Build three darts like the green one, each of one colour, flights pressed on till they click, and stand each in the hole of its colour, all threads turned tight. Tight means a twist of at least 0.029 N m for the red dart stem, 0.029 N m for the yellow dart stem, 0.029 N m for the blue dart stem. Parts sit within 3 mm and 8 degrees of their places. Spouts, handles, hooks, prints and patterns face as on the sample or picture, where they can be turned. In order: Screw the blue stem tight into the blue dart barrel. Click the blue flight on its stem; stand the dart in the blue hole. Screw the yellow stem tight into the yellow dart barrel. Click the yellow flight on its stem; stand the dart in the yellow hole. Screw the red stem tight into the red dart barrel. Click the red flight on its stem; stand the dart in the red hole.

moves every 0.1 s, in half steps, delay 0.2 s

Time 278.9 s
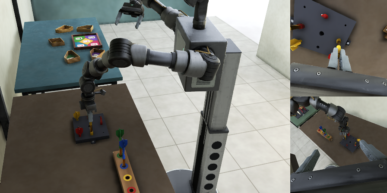C532 R481636631468561427409501541110e498620738 L437740560499600500543500410007e481631534

L496488500502486501532
L500490500500468500500
L504496500500444500500
L502494501500428500500e498522479
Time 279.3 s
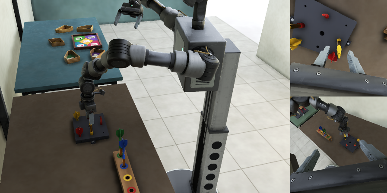C532 R480637631468561427409501541110e498620738 L437740560500600500551500414053e481632533

L500470500500432500500
L497442501500448500500
L488432512502456501500
L478442528505452503500
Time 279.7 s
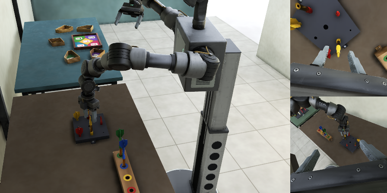C532 R480637631468561427409501541110e498620738 L437737560500600500580500440053e481634530

L460462554516440508500
L438476577527428513500
L423492590536420512500
L422502592540420509500
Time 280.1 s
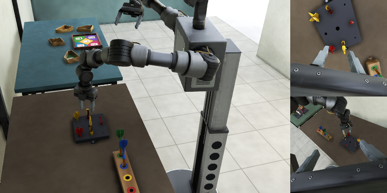C532 R480636631468561427409501541110e498620738 L432726568495600507596506472053e482629530

L430518585541426508500
L442532573540434505500
L454550556539440502500
L466562541536446499500
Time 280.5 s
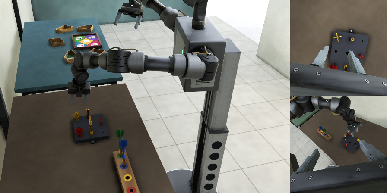C532 R480637631468561427409501541110e498620738 L417727585481595526596511527053e480640533

L479568526528460497500
L490562513516476499500
L496550505508490502500
L499536502
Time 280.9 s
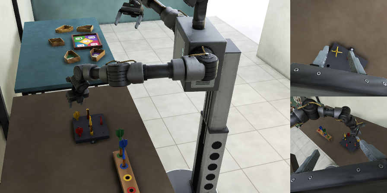C532 R480637631468561427409501541110e498620738 L411740592472588538581501558053e479658533

L501518503
hold
L500500500500500500500
hold
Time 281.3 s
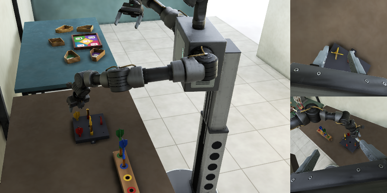C532 R480637631468561427409501541110e498620738 L411745593471587539580500560053e480662533

hold
L500518500
L501534498
L501544498
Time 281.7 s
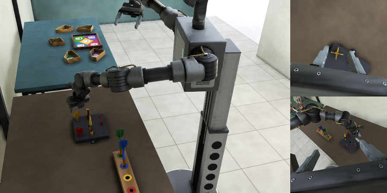C532 R480637631468561427409501541110e498620738 L411746592471587539580500560053e480662533

L499538497
L498532499
L500524500
L502514501
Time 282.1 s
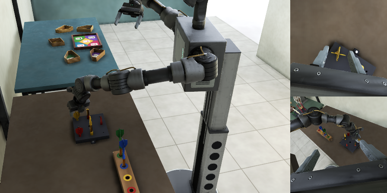C532 R480637631468561427409501541110e498620738 L411754592471587539580500559053e480668536

hold
hold
hold
L498500499500500500460
L500500500500500500460
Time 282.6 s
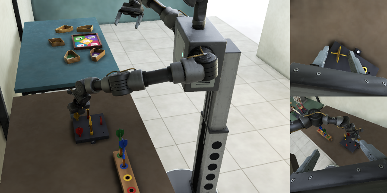C532 R480637631468561427409501541110e498620738 L411755592471587539580500560053e481669536

L500500500500500500460
L501498498500500500460
L501498498500500500463
hold
